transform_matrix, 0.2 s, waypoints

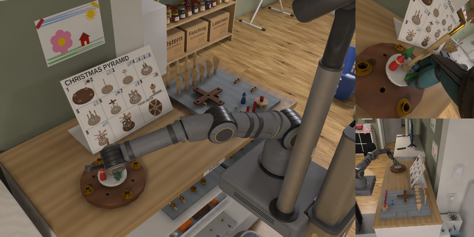R 407 440 76, 4 4 -100, 70 -71 0, 14, tips 12 25 104, 20 51 105, 5 53 106. Base. Camera -308 861 971, 56 -54 -63, -69 -72 1
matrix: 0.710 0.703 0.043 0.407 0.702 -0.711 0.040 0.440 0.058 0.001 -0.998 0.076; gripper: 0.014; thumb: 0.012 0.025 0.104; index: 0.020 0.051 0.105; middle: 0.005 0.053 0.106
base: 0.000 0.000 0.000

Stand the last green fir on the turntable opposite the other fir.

matrix: 0.709 0.703 0.055 0.407 0.702 -0.711 0.045 0.440 0.071 0.007 -0.997 0.075; gripper: 0.012; thumb: 0.013 0.025 0.104
base: 0.000 0.001 0.000
